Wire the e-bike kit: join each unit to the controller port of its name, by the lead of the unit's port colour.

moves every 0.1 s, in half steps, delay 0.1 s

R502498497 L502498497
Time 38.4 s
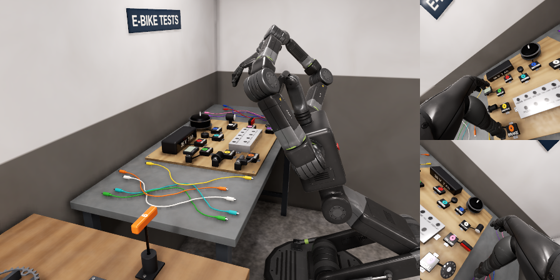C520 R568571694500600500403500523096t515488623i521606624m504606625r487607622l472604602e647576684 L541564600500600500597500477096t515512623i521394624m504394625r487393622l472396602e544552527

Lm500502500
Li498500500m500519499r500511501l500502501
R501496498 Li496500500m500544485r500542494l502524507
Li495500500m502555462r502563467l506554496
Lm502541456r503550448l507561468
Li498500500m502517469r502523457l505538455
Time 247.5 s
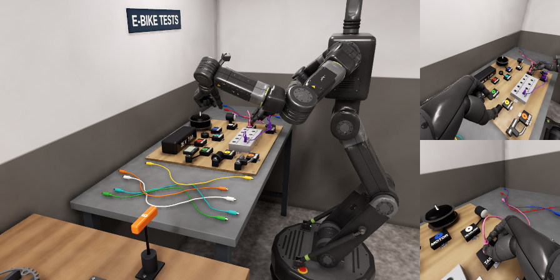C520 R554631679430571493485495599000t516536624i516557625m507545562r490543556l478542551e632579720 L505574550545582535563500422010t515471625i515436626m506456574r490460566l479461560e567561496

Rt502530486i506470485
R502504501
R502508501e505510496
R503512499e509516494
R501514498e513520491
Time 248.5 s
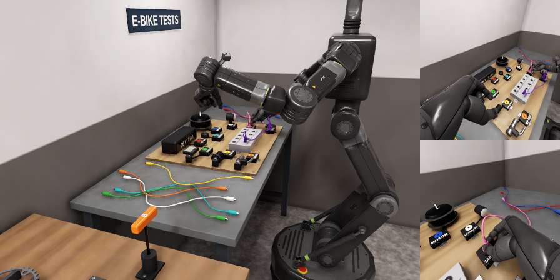C520 R554632679429570493485495599000t516537624i516557626m507545562r490543556l478542551e635582719 L505574550545582535563500422010t515471625i515436626m506456574r490460566l479461560e567561496

R501498503t500508497i501492497e507506500
R501496503t500499500i499500500
R499496502499500497500t500499500i499501500
R499492502500500488500t500499500i500502500
R494488501501502477500t500499500i500502500
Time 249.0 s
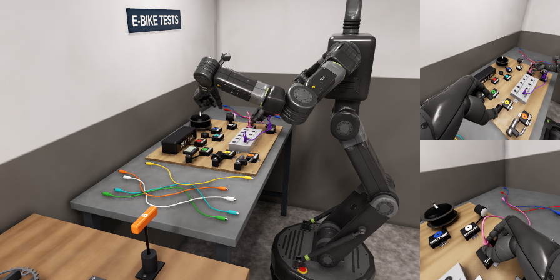C520 R554632679432573493485495599003t516534624i516560626m507545562r490543556l478542551e635583719 L505574550545582535563500422010t515471625i515436626m506456574r490460566l479461560e567561496

R493482500501502465500t500496500i500504500m500500502r500499501l500499501
R492482497502502461500t500496500m500497504r500499502l501498504
R493482500501500458500m500500505r500499505l501499503
R493484500501500458500t500499500m500498505r500499504l501498505e451478487
R492484502503500459500m500500507r500499506l500500503e451476487
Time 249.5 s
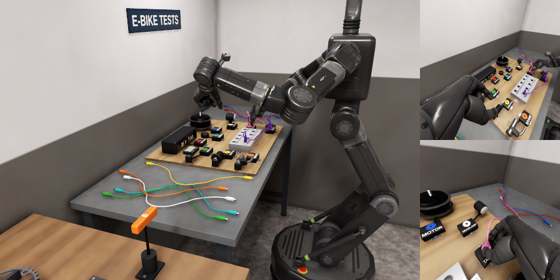C520 R553629679458591495485499599009t515530624i516564626m507544567r490541560l478540555e626579717 L505574550545582535563500422010t515471625i515436626m506456574r490460566l479461560e567561496

R494486498501500465500r500499505l500500503
R497490501500500478500m499501504r500499505l500500502
R501494503501500491500r500500502
R503498502501500498500m500500502r500500501l501500501
Rm500500501l501500501
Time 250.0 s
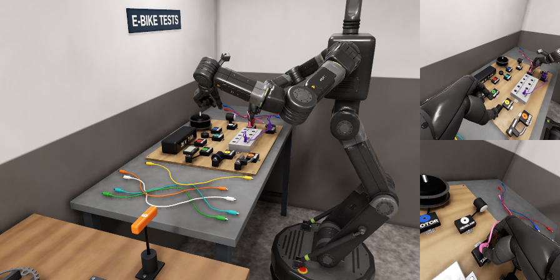C520 R552627679474596496485500599008t515530624i516564626m506543574r490540566l479540558e620576715 L505574550545582535563500422010t515471625i515436626m506456574r490460566l479461560e567561496

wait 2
Rl500499501
Rt500502500i500496499
R503500499t499504500i500494500
R501500498i500494500
Rt500504500i500495500
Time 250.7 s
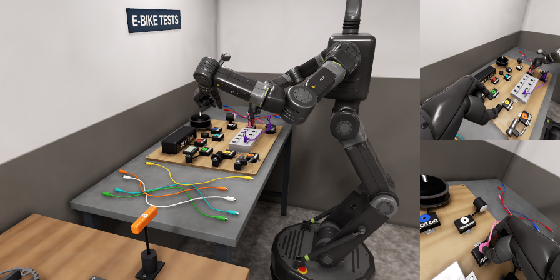C520 R552628679474596496485500599003t515533624i516559626m506543574r490540566l479539560e620576715 L505574550545582535563500422010t515471625i515436626m506456574r490460566l479461560e567561496

Rt500504500
Rt501502499i501496498
Rt501505498i502492497m500500498r500500498l500501498
Rt501509496i502488495m500500497r500500497l501500497
Rt501508498i501491498m500500497l501501497
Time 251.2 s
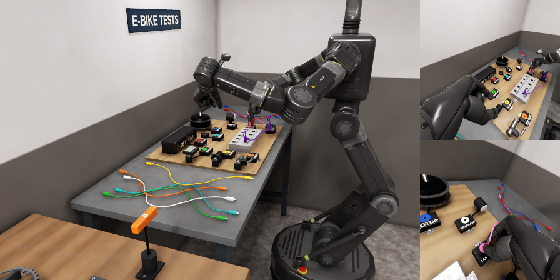C520 R552628679474596496485500599000t515537623i517554624m506543572r490540564l479539558e620577715 L505574550545582535563500422010t515471625i515436626m506456574r490460566l479461560e567561496

Rt500505499i500494499m500500497r500500497l501501497
Ri501494498m500500497r500500497
R504502500t501507498i501493498m500500497r500500497l500500498
R504504500i501494498m500500497r500500497l500500498
R504508500m500500497l500500498
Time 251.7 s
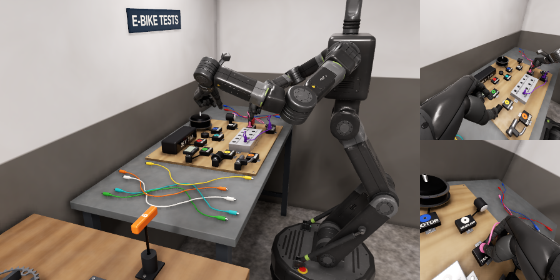C520 R552628679473596496485500599000t515537624i517553625m506544568r490540560l479540554e620577715 L505574550545582535563500422010t515471625i515436626m506456574r490460566l479461560e567561496

R504510500m500500497r500501498l500501498
hold
Rm500501498
Rr499501499
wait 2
R503514499
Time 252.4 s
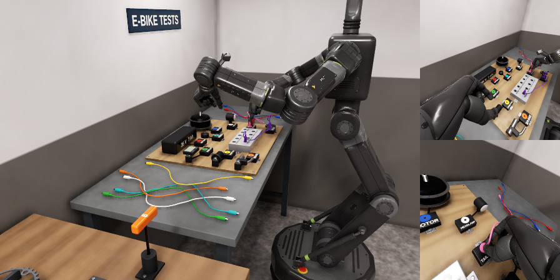C520 R552628679473596496485500599000t515537624i517553625m506545564r490542557l479541552e620577715 L505574550545582535563500422010t515471625i515436626m506456574r490460566l479461560e567561496

R503518499
R504520500t500506498r500501500
R506520499t500507498
R506518499i501493498r500501499
R507520497t500507498i501493497m500500499l500501499
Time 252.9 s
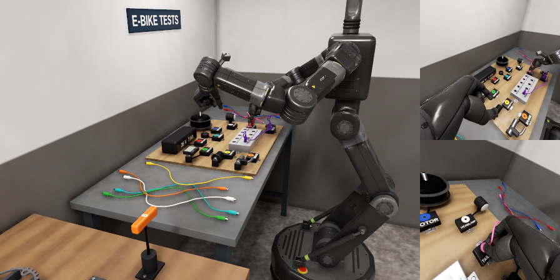C520 R552630679472596496486500599000t516538624i517552625m506545564r490543557l478541552e620578714 L505574550545582535563500422010t515471625i515436626m506456574r490460566l479461560e567561496

R508520498i501493497
Ri501494498
Rt500508498i501492498
Rt501511496i502489496
Rt500510497i501490496
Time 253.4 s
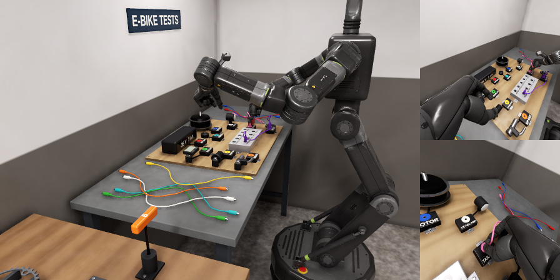C520 R552630679472596496486500599000t516538624i517551625m506545563r490543557l478542551e621578714 L505574550545582535563500422010t515471625i515436626m506456574r490460566l479461560e567561496

Rt500508498i501493497r500501499
Rt499505499i500496499
Rt499504499i500497499m500500501r500500501l501499501
R508514498t499502499i500498499m500500503r500499502l501499502
R508508498i500499500m500499504r500498503l501499503
R506500499t499501500m500499504r500499503l500499503
R506494499t499503500i500497500m500499503r500499503
R506492499t499502500i500497499
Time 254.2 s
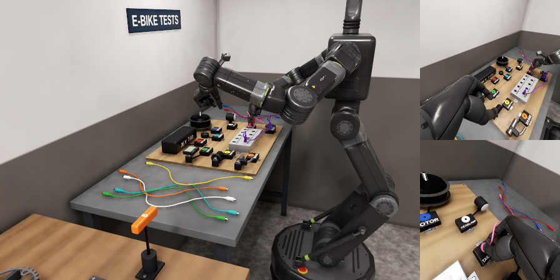C520 R552630679473596496485500599000t516537624i516553626m506544568r490542560l479540555e620578714 L505574550545582535563499422010t515471625i515436626m506456574r490460566l479461560e567561496

Rl501500501
Rm500500501r500500501
R504496500m500500502r500500502l501499501
Rl500499501
Ri500497499l500500501
Rt499499500i500500499m500500501r500500501l500500501
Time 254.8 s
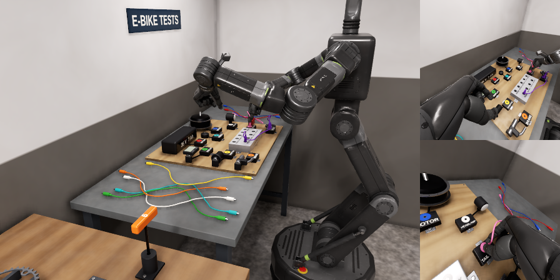C520 R552629678474596496485500599000t516538624i516554626m506543571r490541563l479539557e620578714 L505574550545582535563500422010t515471625i515436626m506456574r490460566l479461560e567561496

Rt499494500i499506500m500500503r500500502l500500502
Rt499491500i499510500m500500502r500499503
Ri499510500m500500502r500500502l500500502
Rm500500501r500500501
Ri499503500m500500501
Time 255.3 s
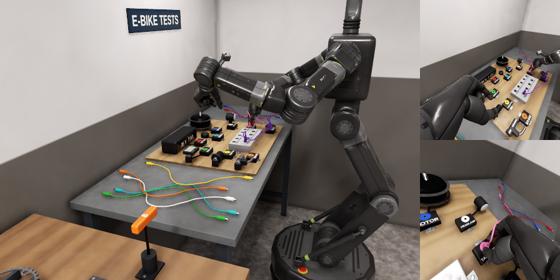C520 R552629678474596496485500599010t515529624i515564625m506543574r490541566l478539559e620578714 L505574550545582535563500422010t515471625i515436626m506456574r490460566l479461560e567561496

hold
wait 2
R503494502
R506478502e496488507
R509456504e495480511
R505432508e491470513
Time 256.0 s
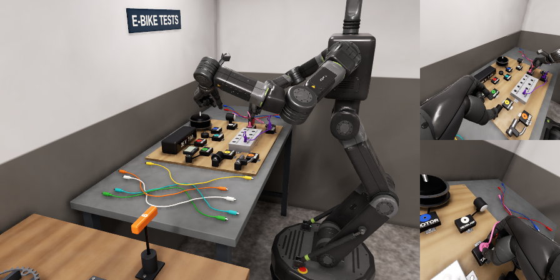C520 R553625679474596496485500599011t515529624i515565626m506543574r490541566l478539559e620576715 L505574550545582535563500422010t515471625i515436626m506456574r490460566l479461560e567561496

R494418513e487466513
R469420523e478462508
R446430529i500499500e471462500
R429438533e466462494
R427446532e465464492
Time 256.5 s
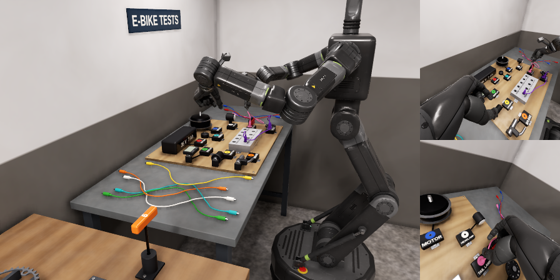C520 R544608684474596496485501599010t515529624i515565626m506543574r490541566l478539559e615567717 L505574550545582535563500422010t515471625i515436626m506456574r490460566l479461560e567561496

R437454528
R454464523
R476478515
hold
hold
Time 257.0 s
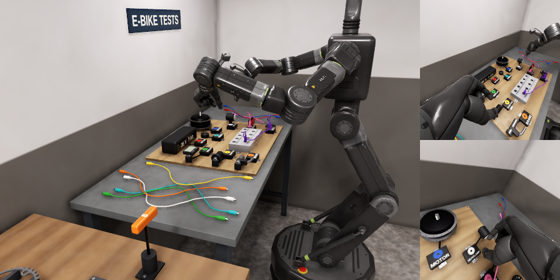C520 R533601688474596496485501599010t515529624i515564626m506543574r490541566l478539559e610562716 L505574550545582535563500422010t515471625i515436626m506456574r490460566l479461560e567561496

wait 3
R503500499
hold
hold
R503500502
hold
hold
B504502500
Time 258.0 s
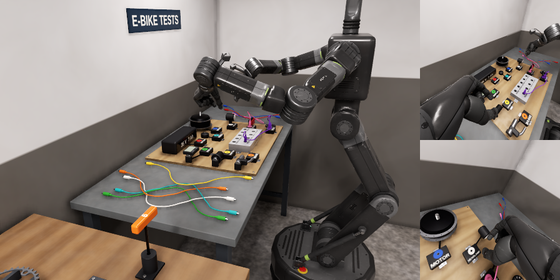C520 R534601688474596496485500599010t515529624i515564626m506543574r490541566l478539559e610562716 L505574550545582535563500422010t515471625i515436626m506456574r490460566l479461560e567561496

B515508500
B529515500
B540521500
B544522500
B540520499
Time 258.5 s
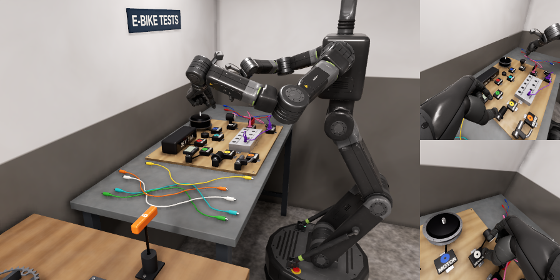C520 R520601687473596495485501599010t515529624i515564626m506543574r490541566l478539559e594562714 L492574549544582535563500422010t515471625i515436626m506456574r490460566l479461560e551561495

B529514500
B513507500
hold
hold
hold
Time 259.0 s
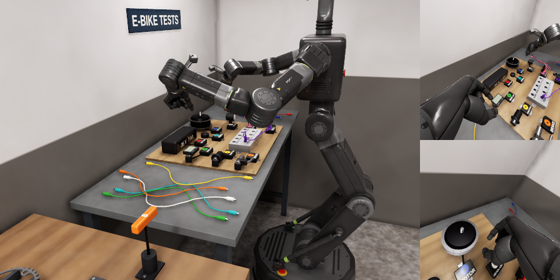C520 R509601686473596496485500599010t515529624i515564626m506543574r490541566l478539559e587562714 L480574548544582535563500422010t515471625i515436626m506456574r490460566l479461560e544561493

hold
hold
hold
hold
hold
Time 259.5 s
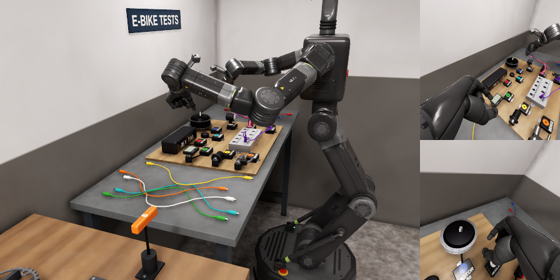C520 R508602685474596496485500599010t515529624i515564626m506543574r490541566l478539559e586562713 L479575548545582535563499422010t515471625i515436626m506456574r490460566l479461560e543561494

hold
hold
R514500523500502496500
R530502546501504491500
R551504576501506487500
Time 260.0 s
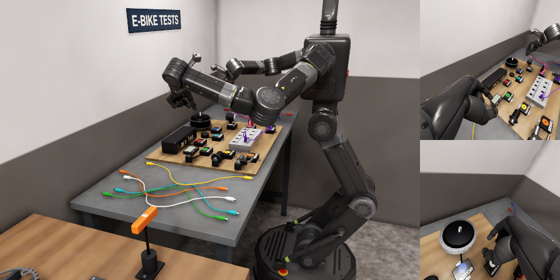C520 R510601688475597496486500599010t515529624i515564626m506543574r490541566l478539559e588562715 L480574548545582535563500422010t515471625i515436626m506456574r490460566l479461560e543561494

R564506589503506485500
R576506608502508482500e571480553
R583506615501510479500e576474551
R590506615502510478500e581474548
R597508608502510478500e586480541
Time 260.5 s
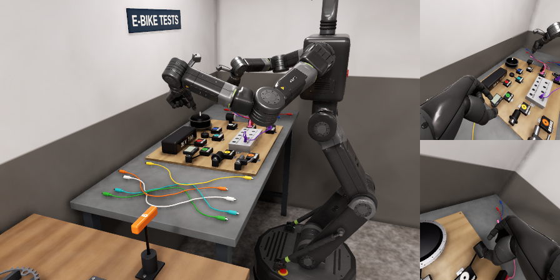C520 R527603712489599499493501600010t515529624i515564626m506543574r490541566l478539559e605558727 L480574548545582535563500422010t515471625i515436626m506456574r490460566l479461560e543561494

R608510598501510477500e589480536
R619508589501510477500e591472532
R626508574501510477500
R632508564501510477500
R638508551499512476500
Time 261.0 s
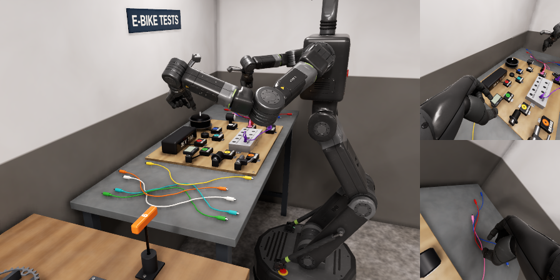C520 R555606733508600500501500600010t515529624i515564626m506543574r490541566l478539559e628552734 L480574548545582535563500422010t515471625i515436626m506456574r490460566l479461560e543561494

R639508542499510476500
R638512537499510476500
R638520537498510477500
R637532538498512477500
R634544543498510477500
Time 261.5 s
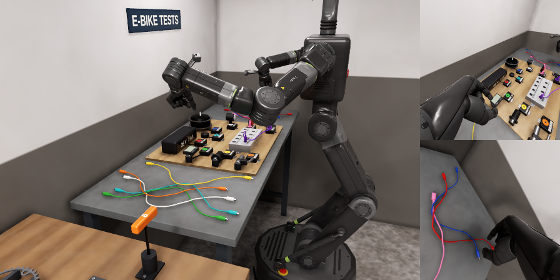C520 R589609743527596497510500600010t515529624i515564626m506543574r490541566l478539559e651544735 L480574548545582535563500422010t515471625i515436626m506456574r490460566l479461560e543561494

R623560546497510475500
R611572550496510476500
R593578548497510479500
R574574543497508482500
R555562533499506487500
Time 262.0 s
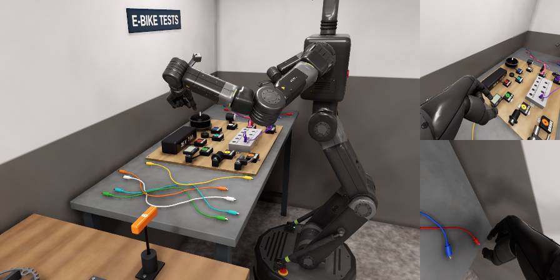C520 R617625754544590492518500598010t515529624i515564626m506543574r490541566l478539559e659541733 L481574548544582535563500422010t515471625i515436626m506456574r490460566l479461560e543561494

R537546524499504490500
R518524512
hold
hold
hold
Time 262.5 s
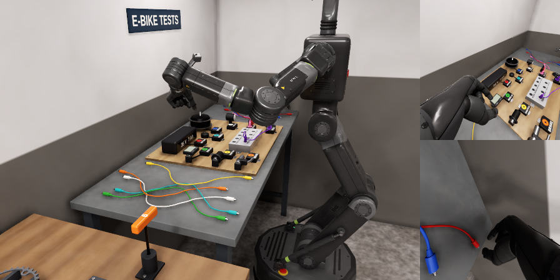C520 R624633758549587490521500598010t515529624i515564626m506543574r490541566l478539559e658543733 L480574548545582535563500422010t515471625i515436626m506456574r490460566l479461560e543561494

hold
hold
R497496498
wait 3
R497510501498502492500
R497520501496502483500
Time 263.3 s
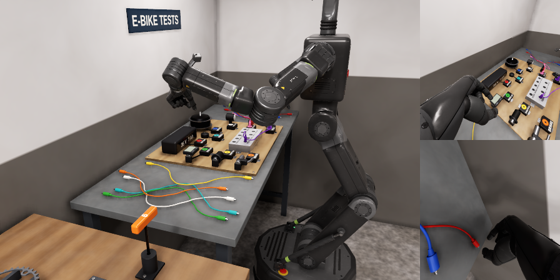C520 R623633758549587490521500598010t515529624i515564626m506543574r490541566l478539559e657544733 L480574548545582535563500422010t515471625i515436626m506456574r490460566l479461560e543561494

R496526500495502478500
R497526501496502476500
R494526501498504477500e451536502
R496528500498504477500
R494526501497504479500
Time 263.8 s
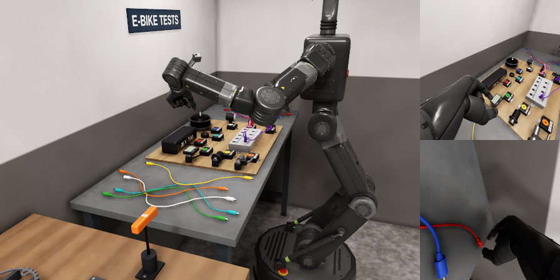C520 R623639758563576486523499597010t515529624i515564626m506543574r490541566l478539559e647553734 L480574548545582535563500422010t515471625i515436626m506456574r490460566l479461560e543561494

R497526501497502479500
R499522502497502486500
R500518500499500494500
R501510498
R501504498
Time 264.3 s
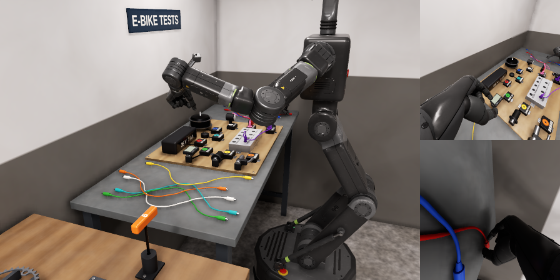C520 R623644758572568483525498597010t514529624i515564626m506543574r490541566l478539559e640559733 L480574548545582535563499422010t515471625i515436626m506456574r490460566l479461560e543561494

Rt501500500
hold
Rt502500501
Rt502504500i501494500
R502500501t501505500
Rt501506500i501493500
R503500499t501505500i501492499
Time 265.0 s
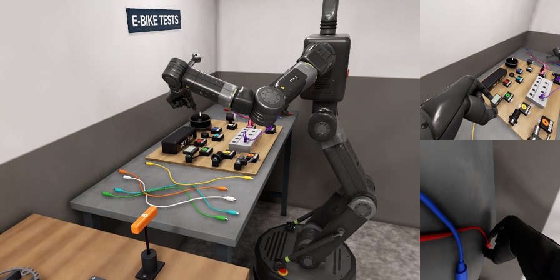C520 R623644758572568483525498597005t514533624i515562626m506543574r490541566l478539559e640559733 L480574548545582535563500422010t515471625i515436626m506456574r490460566l479461560e543561494

R501500498t501505500i501492499
Rt501501500i501496499
Rt502513496i503486495m500500499r500500499l501500499
Rt503524490i505475489m500500497r500500497l501500497
Rt504531485i506468483
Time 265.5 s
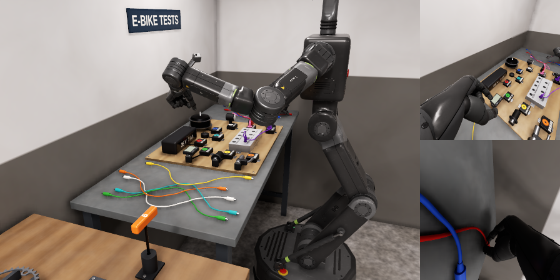C520 R623644758572568483525498597000t515536625i516558626m506543574r490541565l479539559e640559733 L480574548545582535563500422010t515471625i515436626m506456574r490460566l479461560e543561494

Ri506469484m500500497r500500497l501500497
Ri506468483m500500497r500500497l500500498
Ri506468484m500500497l500500498
Rm500500497r500500497l500500498
R500500500500500500500
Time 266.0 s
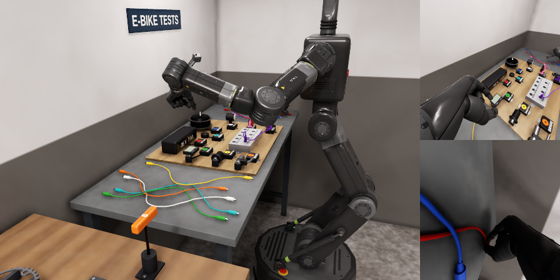C520 R623644758572568483525498597000t514537624i516558626m506544569r490540561l479539555e640559733 L480574548545582535563500422010t515471625i515436626m506456574r490460566l479461560e543561494

Rm500500497r500501497l500501498
hold
Rm500500497l500501498
Rm500500497r499501498
hold
hold
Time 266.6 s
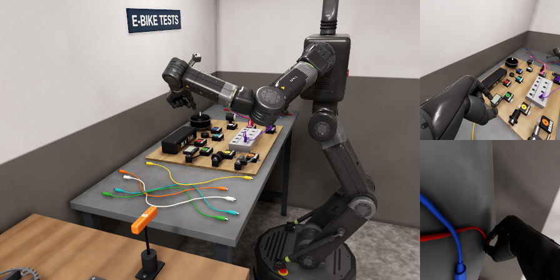C520 R623644758572568484525497597000t514537624i516558626m507544563r490542556l478541551e640559733 L480574548545582535563500422010t515471625i515436626m506456574r490460566l479461560e543561494

Rm500501499r500501499l500501499
Rt505528488i506470485
Rt502514495i502485494
Rt500500499i501500500m500499501r500499500l500499501
Rt500499500i500501500
Rt500499500i500502500
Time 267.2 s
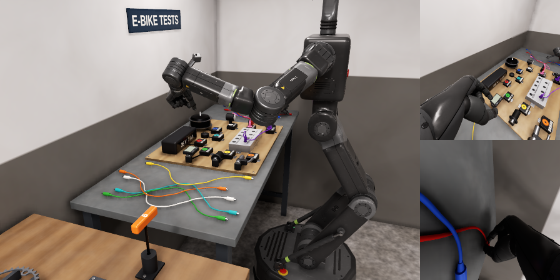C520 R623644758572568483525498597002t514534624i516559626m507544563r490542556l478541551e640559733 L480574548545582535563500422010t515471625i515436626m506456574r490460566l479461560e543561494

R500500500t500499500i500502500
Rt500498500i500503500
Rt501494500i500507500m500501503r500499504l501499503
Ri499507499m500500504
Rt501497500i499507499m500498505r500499507l501498504
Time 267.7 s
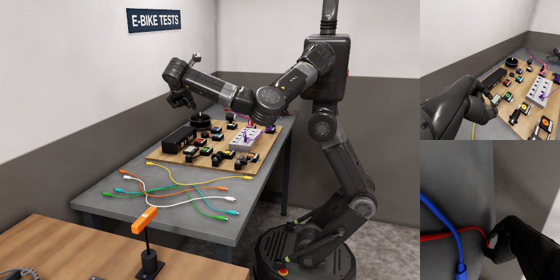C520 R622644758572568483525498597010t514529624i516565626m507544566r490541559l478540554e640559733 L480574548545582535563500422010t515471625i515436626m506456574r490460566l479461560e543561494

Ri499503499m500499506l501499505
Ri500499500r500499503
Rm499501504r500500502l500501503
Ri500497501r500500502l500500501
Rm500500502l500500501
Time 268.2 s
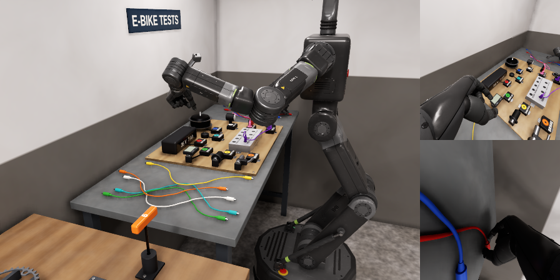C520 R622644758572568483525498597011t514529624i515566625m506543573r490540565l479539559e640559733 L480574548545582535563500422010t515471625i515436626m506456574r490460566l479461560e543561494

hold
Rt501500501
R503484499501500506500m500501501
R503462499501500513500t502500501
R504444500504500524500t501500500
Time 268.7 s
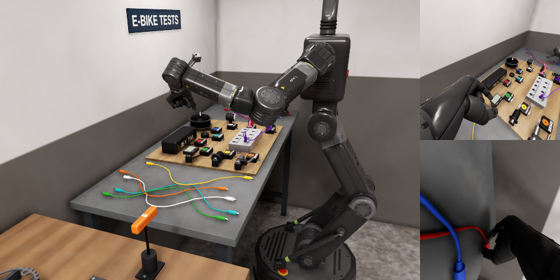C520 R623641758569570484524498597011t515529625i515565626m506544574r490540565l479539560e643556733 L480574548545582535563499422010t515471625i515436626m506456574r490460566l479461560e543561494

R506440499504500534500t500500499
R506454499504500531500
hold
hold
hold
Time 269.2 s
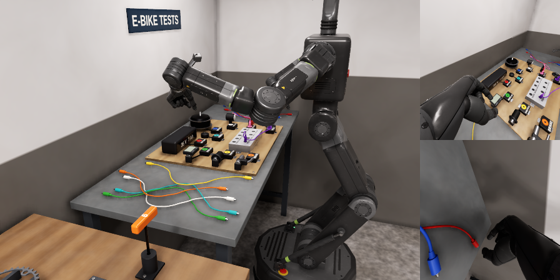C520 R623633758555582486524500597011t516529624i515565626m506544575r490540565l479539560e653546734 L481574548544582535563500422010t515471625i515436626m506456574r490460566l479461560e543561494

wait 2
R501498498
hold
R499498497502502501500
R499496497
hold
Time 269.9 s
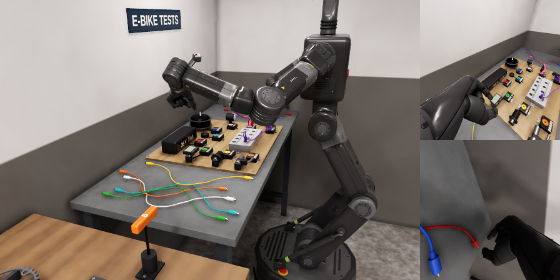C520 R623633758555582486525500597011t516529624i515565626m506544575r490540565l479539560e653547734 L481574548545582535563500422010t515471625i515436626m506456574r490460566l479461560e543561494

R500498500500502500500
hold
hold
R500502500499500497500
R498518499496500483500
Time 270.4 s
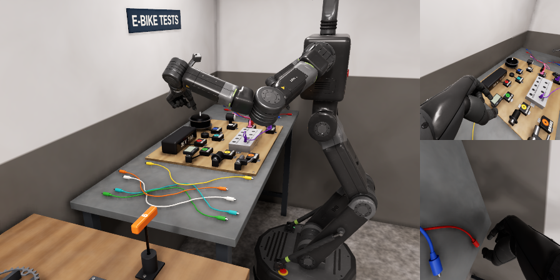C520 R622633758555582485526500597011t516529624i515565626m506544575r490540565l479539560e653547734 L480574548545582535563500422010t515471625i515436626m506456574r490460566l479461560e543561494

R497538501493500470500
R496550500492500461500
R494550501493502462500
R497538501496502473500
R500524500499500487500
